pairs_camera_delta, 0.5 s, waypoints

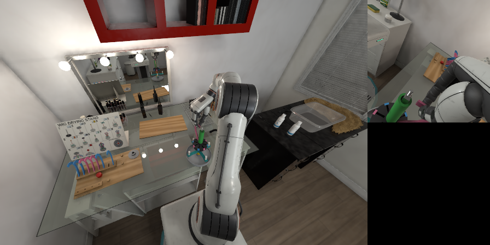R 95 11 794, -4 81 59, -89 24 -39, 0, tips 23 57 176, 23 77 178, 9 64 89, -14 61 79, -31 60 72. Base. Camera 873, 0 -72 -69

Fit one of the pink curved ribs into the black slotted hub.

position x=-1 y=+5 z=+5 rotation rx=+0.0 ry=+0.1 rz=+0.0 grip=+1 thumb thumb_x=+5 thumb_y=+28 thumb_z=-11 index index_x=+6 index_y=-29 index_z=-14 middle middle_x=+0 middle_y=+0 middle_z=+0 ring ring_x=+0 ring_y=+0 ring_z=+0 little little_x=+1 little_y=+0 little_z=+0 | base forward=+0 left=+0 turn_left=+0.0
